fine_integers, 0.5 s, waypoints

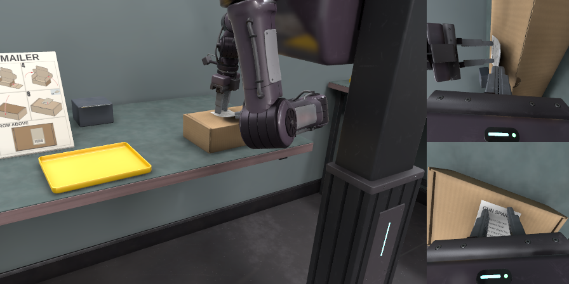R 488 -6 93, 9 5 -99, 47 -88 0, 32. L 389 -12 99, 94 14 -31, -31 -2 -95, 0. Base. Camera -514 631 447, 79 -48 -37, -50 -86 4
48750,-558,9327,-30232,-7487,-1578,3197,38876,-1196,9868,-14974,13300,-9298,0,0,0,0

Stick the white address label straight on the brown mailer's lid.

48730,-572,9074,-30180,-7473,-1574,3200,38593,-1218,9900,-14988,13302,-9315,1000,8,3,2
